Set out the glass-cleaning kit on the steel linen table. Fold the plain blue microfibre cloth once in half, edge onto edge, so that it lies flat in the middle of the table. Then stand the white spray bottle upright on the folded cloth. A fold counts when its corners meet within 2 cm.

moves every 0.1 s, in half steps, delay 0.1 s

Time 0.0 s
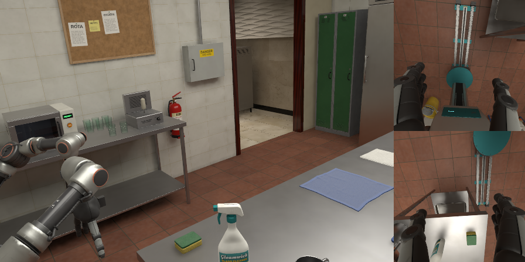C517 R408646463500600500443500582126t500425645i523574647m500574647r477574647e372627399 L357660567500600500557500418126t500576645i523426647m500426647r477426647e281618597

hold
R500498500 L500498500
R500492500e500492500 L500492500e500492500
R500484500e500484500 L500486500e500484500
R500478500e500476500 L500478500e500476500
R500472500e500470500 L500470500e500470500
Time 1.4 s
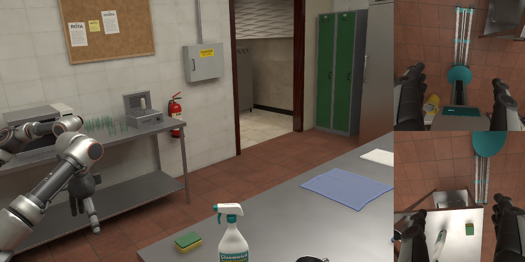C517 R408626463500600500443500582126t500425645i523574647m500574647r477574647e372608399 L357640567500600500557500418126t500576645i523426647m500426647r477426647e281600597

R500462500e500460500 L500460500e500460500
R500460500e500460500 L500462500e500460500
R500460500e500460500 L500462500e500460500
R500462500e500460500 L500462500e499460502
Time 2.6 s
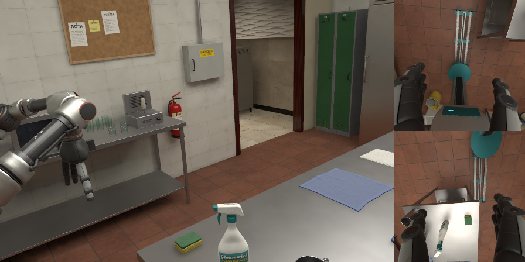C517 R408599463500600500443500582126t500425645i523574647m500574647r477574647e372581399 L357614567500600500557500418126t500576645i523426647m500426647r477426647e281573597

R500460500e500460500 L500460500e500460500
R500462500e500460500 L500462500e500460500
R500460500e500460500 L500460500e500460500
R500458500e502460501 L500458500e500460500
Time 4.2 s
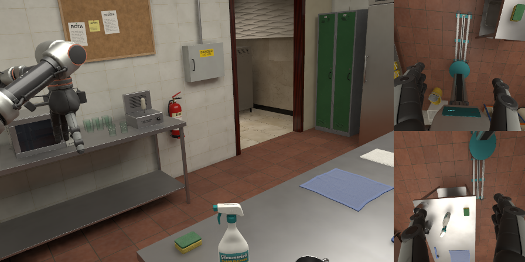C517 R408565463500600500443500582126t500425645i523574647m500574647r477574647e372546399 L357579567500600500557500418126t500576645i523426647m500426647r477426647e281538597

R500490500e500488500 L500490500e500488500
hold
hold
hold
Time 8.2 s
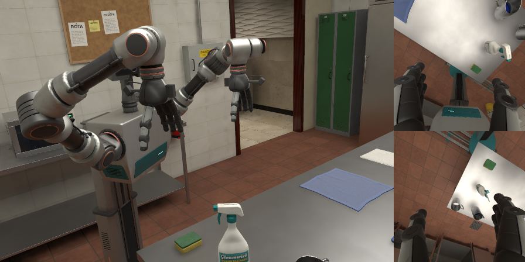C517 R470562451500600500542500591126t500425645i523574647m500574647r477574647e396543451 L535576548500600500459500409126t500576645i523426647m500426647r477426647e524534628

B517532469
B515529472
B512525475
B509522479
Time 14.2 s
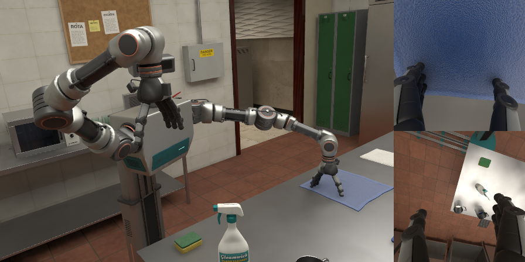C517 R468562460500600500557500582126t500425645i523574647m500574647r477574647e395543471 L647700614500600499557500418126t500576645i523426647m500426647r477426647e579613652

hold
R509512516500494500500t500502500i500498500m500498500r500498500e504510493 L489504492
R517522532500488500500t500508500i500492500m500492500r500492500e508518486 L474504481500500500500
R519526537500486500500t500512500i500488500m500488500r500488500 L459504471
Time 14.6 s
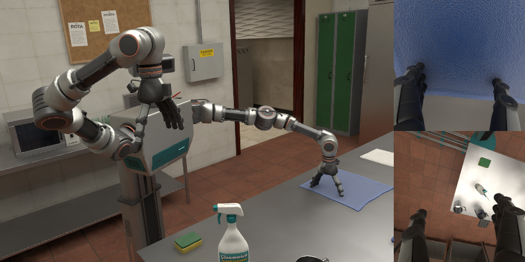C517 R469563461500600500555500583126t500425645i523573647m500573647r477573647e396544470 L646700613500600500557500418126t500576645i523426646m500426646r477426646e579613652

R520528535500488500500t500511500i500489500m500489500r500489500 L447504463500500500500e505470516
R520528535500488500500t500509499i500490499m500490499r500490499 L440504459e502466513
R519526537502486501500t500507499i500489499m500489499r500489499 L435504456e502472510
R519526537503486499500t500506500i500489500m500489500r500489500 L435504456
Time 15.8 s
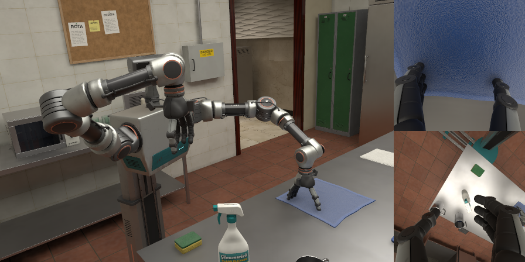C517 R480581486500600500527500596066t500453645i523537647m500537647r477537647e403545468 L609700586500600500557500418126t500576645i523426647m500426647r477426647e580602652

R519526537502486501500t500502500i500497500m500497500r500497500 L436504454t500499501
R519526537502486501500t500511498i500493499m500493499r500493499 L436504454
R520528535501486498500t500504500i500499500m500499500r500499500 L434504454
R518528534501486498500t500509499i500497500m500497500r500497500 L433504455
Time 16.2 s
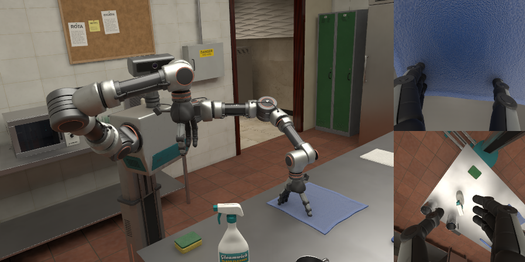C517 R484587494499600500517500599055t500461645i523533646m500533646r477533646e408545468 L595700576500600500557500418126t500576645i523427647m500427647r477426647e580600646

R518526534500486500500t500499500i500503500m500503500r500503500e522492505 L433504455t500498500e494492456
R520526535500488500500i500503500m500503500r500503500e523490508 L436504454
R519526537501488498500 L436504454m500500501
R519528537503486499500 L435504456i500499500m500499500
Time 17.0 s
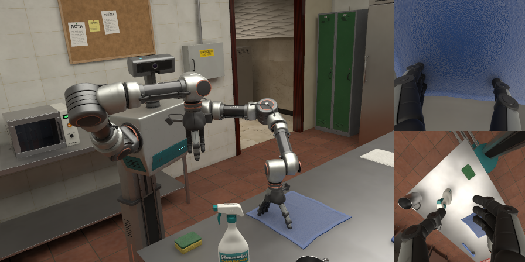C517 R492598509500600500498500600053t500464644i523534646m500534646r477534646e420543469 L569700557500600500557500418126t500575645i523425646m500425646r477426647e577599626

R519528537501486498500 L465500477i500501500
R520526535500488500500 L482486488t500500501
R520526535500488500500 L491468495r500501500
R519526537502486501500e535494512 L497456501e502466508
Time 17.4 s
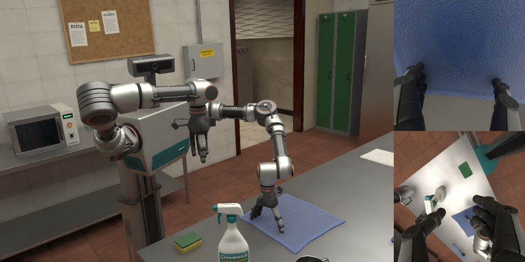C517 R496605518500600500486500599053t500464644i523534646m500534646r477534646e428542471 L560699551500600500557500418126t500575645i523426646m500426647r477427647e575598620

R515524535503486499500 L500456504t500500499r500499500e502462510
R508514523 L500472504t500500499e502482508
R502504505500498500500 L497490501500500500500e502494505
Lt500501500
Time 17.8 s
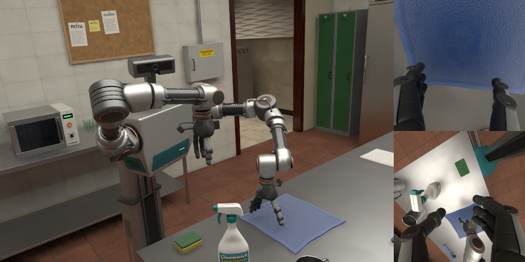C517 R499609525500600500478500597053t500464644i523534646m500534646r477534646e435541474 L559691551500600500557500418126t500575645i523426646m500426647r477426647e575593622

hold
hold
hold
R517526523500494500500 L511486517t500494500i500506500m500506500r500506499
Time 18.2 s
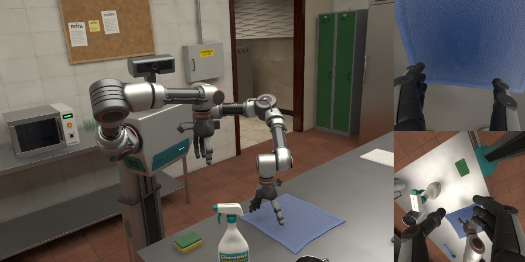C517 R499609525500600500478500597053t500464644i523534646m500534646r477534646e435541474 L559690551500600500557500418126t500576645i523426646m500426647r477426647e575592622

R535552541500488500500 L521474534t500488500i500512500m500511500r500511500
R545564551500486500500 L532468546i500512500m500512500r500511500
R546564554500486500500 L536470556t500491500i500511500m500511500r500511500
R543564555501486498500 L538474561t500493500i500512500m500511500r500510500
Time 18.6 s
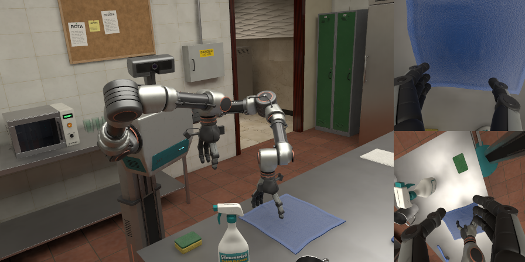C517 R505619532499600500471500596053t500464644i523534646m500534646r477534646e446543477 L563686557500600500557499418112t500566646i523437647m500436647r477436647e577589630

R541564551499486497500 L536480564t500493500i500512500m500511500r500510500
R541566551501486498500 L538488565t500493499i500512500m500511500r500510499
R543566550501486498500 L541496567t500493499i500512500m500511500r500510500
R545566551501486498500 L545500569t500493499i500512500m500511500r500511500e502492569
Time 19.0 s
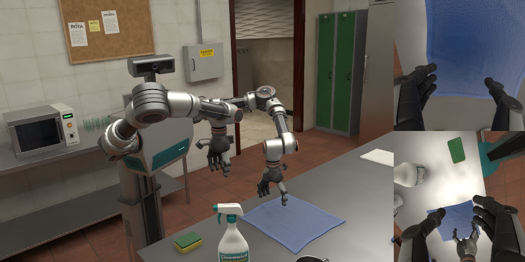C517 R515633544500600500461500592053t500464644i523534646m500534646r477534646e464548484 L571681571500600499557499418092t500559646i523450647m500449647r477447647e579586645

R544564553501486498500 L545502569500502500500t500492500i500512500m500511500r500512500e499498565
R541564551501486498500 L541502567t500491500i500505500m500510500r500511500e498516576
R538566548501486498500 L540502569t500490500i500505500m500505500r500505500e495524572
R536568542501490498500 L543500568t500489500m500504500r500505500e492514566
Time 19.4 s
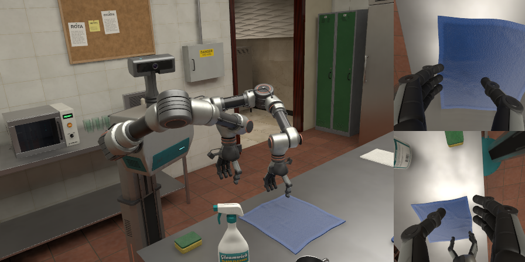C517 R524647555500600500451500587053t500464644i523534646m500534646r477534646e479557494 L581681586500600499556499417072t500551645i523463647m500461647r477460647e579587662

R534570538500492500500 L542500566t500490500
R530570534498494499500 L538500561t500495500i500501500m500501500r500501500
R527570530499496497500 L533502554t500494499i500505499m500505499r500505499
R524570527501498498500 L524502540t500498500i500501500m500501500r500501500
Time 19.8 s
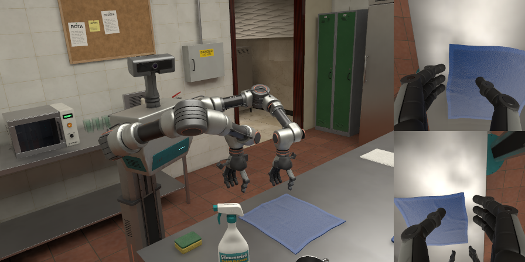C517 R532663564499600500445500584053t500464644i523534646m500534646r477534646e491567503 L589681601500600499557499417058t500541645i523465647m500465647r477464647e577589676

R522568523501498498500 L516504529t500496500i500502500m500502500r500502500
R520566518 L514504521t500487498i500505499m500505499r500506499
R515558515 L510504519t500498500i500499500m500499500r500499500
R508534511 L505502512
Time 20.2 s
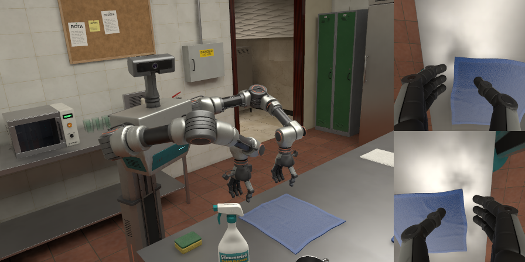C517 R537678569500600500444500583053t500464644i523534646m500534646r477534646e497578510 L594682608500600499556499417051t500536645i523468646m500467647r477467647e575590682

L503500504502502501500
hold
Lt500501500
hold
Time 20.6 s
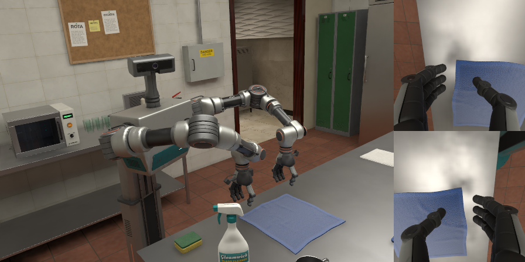C517 R538683571500600500444500583053t500464644i523534646m500534646r477534646e499582511 L594682610500600500556500417052t500536645i523466646m500466647r477466647e575591683

hold
R499524497 L499526497
R499548493e503546490 L499550493
R499560493e500534491 L499560493e507534483
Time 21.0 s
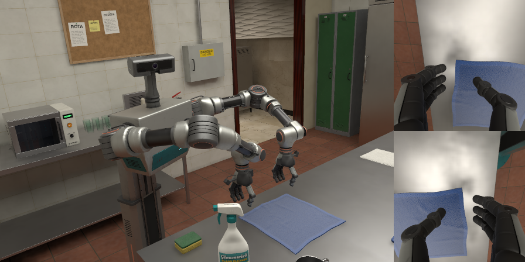C517 R538684571501600500444501583053t500464644i523534646m500534646r477534646e499583511 L594684610500600500556500417052t500536645i523466646m500466647r477465647e575591682

R501558494e504546500 L501558494e507536488
R500546500e504550497 L500546500e505528491
R500532500e500536496 L499532502
R497524501e500528496 L499522502
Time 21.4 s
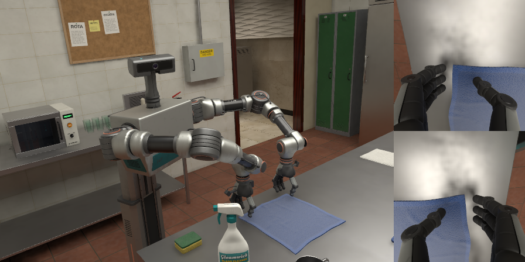C517 R538696569500600500444500583053t500464644i523534646m500534646r477534646e500594511 L595697609499600500556501417052t500536645i523466646m500466647r477465647e576598679

R500518500e499524497 L500518500
R501510498
R500504500 L500504500
Rt500500501
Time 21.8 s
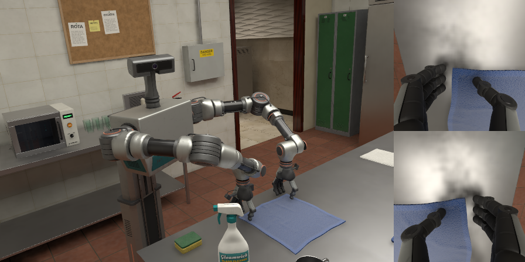C517 R538700569501600500444501583052t500464644i523534646m500534646r477534646e500598510 L594700609500600500556500417052t500535645i523466646m500466647r477465647e576600678

hold
Rt500502501i500498500m500498500r500498500 Lt500498500i500503500m500503500r500503500
R500506500t500505500i500495500m500495500r500495500 Lt500495500i500505500m500505500r500505500
R500508500t500505500 L502506501
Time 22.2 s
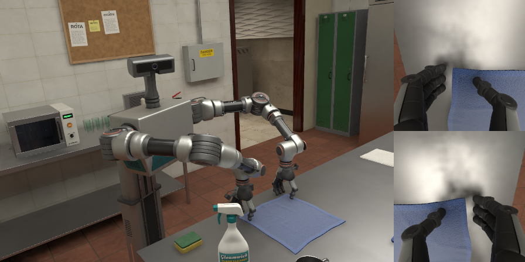C517 R538700569501600499444501583052t500464645i523534646m500534646r477534646e500598510 L594700609500600500556500417052t500536645i523466646m500466647r477466647e576600678

Ri500495500m500495500r500495500 Li500505500m500505500r500505500
Rt500505500i500496500m500495500r500495500 Lt500496500i500505500m500505500r500505500
Ri500496500r500495500 Lt500496500i500505500m500505500r500505500
Rt500504500i500495500m500495500r500495500 Lt500496500i500505500m500505500r500505500
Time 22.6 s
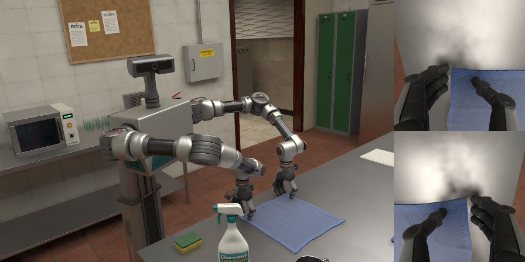C517 R538700569501600499444501583045t500467645i523530646m500529646r477529646e500598510 L594700608500600499556499417043t500532644i523472646m500472647r477471647e576600678

Rt500504500m500496500r500496500 Lt500496500i500505500m500505500r500505500
Rt500504500i500496500m500496500r500496500 Lt500496500i500505500m500505500r500505500
Ri500496500m500496500r500496500 Li500505500m500505500r500505500
Rt500504500i500496500m500496500r500496500 Lt500496500i500505500m500505500r500505500
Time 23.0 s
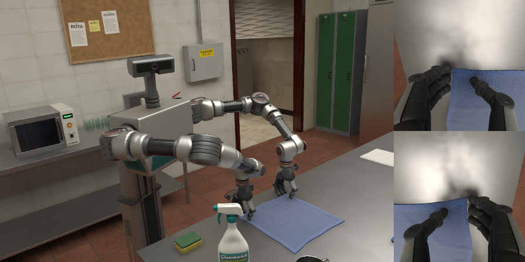C517 R538700569501600499444501583039t500468644i523526646m500525646r477524646e500598510 L594700608500600499556499417036t500530644i523477646m500477647r477476647e576600678

Ri500496500m500496500r500496500 Li500505500m500505500r500505500
Ri500496500m500496500r500496500 Lt500496500i500505500m500505500r500505500
Rt500499500i500496500m500496500r500496500 Li500505500m500505500r500505500
Ri500496500m500496500r500496500 Lt500496501i500505500m500505500r500505500
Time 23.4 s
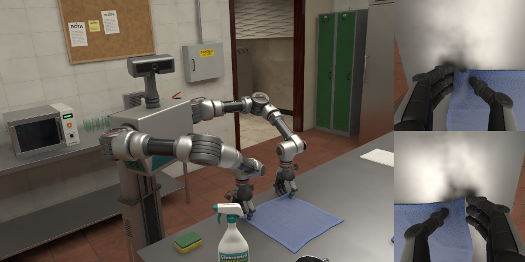C517 R538700569501600499444502583032t500470644i523521646m500520646r477519646e500598510 L594700608500600499556499417027t500528644i523483646m500483647r477483647e576600678

Ri500496500m500496500r500496500 Li500505500m500505500r500505500
Ri500496500m500496500r500496500 Lt500496501i500505500m500505500r500505500
Rt500499501i500496500m500496500r500496500 Lt500495500i500505500m500505500r500505500
Ri500496500m500496500r500496500 L501508503t500495500i500505500m500505500r500505500
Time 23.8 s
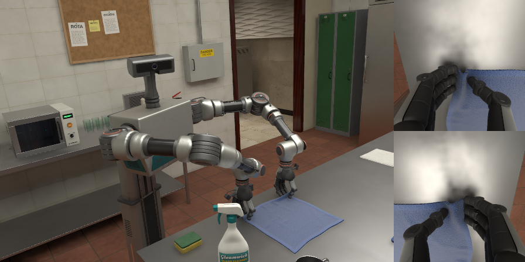C517 R537700569501600499444501583029t500469644i523517646m500516646r477515646e500598510 L594700608500600499556499417019t500525645i523489647m500488647r477488647e576600678

Ri500496500m500496500r500496500 Lt500495500i500505500m500506500r500505500
Ri500496500m500496500r500495500 Lt500495500i500505500m500506500r500506500
Ri500496500m500496500r500495500 Lt500495500i500505500m500506500r500506500
Ri500496500m500496500r500495500 Lt500495500i500505500m500506500r500506500
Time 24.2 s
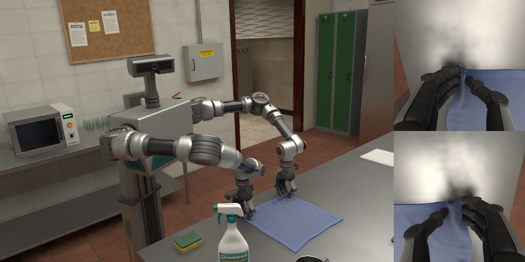C517 R537700569501600499444501583025t500469644i523512646m500511646r477511646e500598510 L594700608500600499556499417008t500521645i523494647m500494647r477493647e576600678

Ri500496500m500496500r500495500 Li500504500
Ri500496500m500496500r500495500 Lt500494498i500503498m500504498r500504498
Ri500496500m500496500r500495500 Lt500487495i500506497m500508496r500507497
Ri500496500m500495500r500495500 Lt500481492i500508495m500511494r500509495
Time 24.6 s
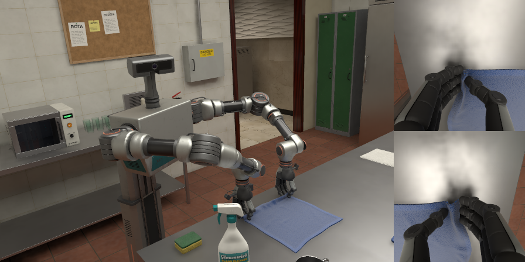C517 R537700569501600499444502583020t500469644i523508646m500507646r477505647e500598510 L594700608500600499556499417004t500519645i523499647m500497648r477499647e576600678

Ri500496500m500495500 Li500507497
Ri500496500m500495500
Ri500496500 Lr500503499
Rt500503500i500499499m500499499r500498499 Lt500485494
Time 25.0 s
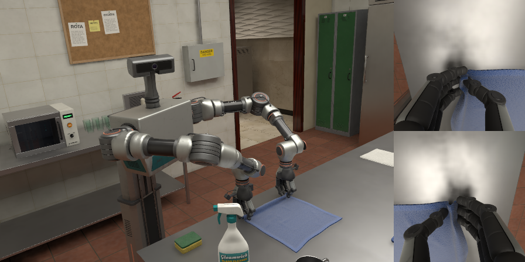C517 R537700569501600499444502583015t500469644i523504646m500502647r477501647e500598510 L594700608500600499556499417002t500515644i523506643m500496647r477505643e576600678

Rt500510498i500496498m500496498r500494498
Rt500517496i500494496m500493496r500492496
Rt500517496i500494497r500492496
Ri500494498m500494497
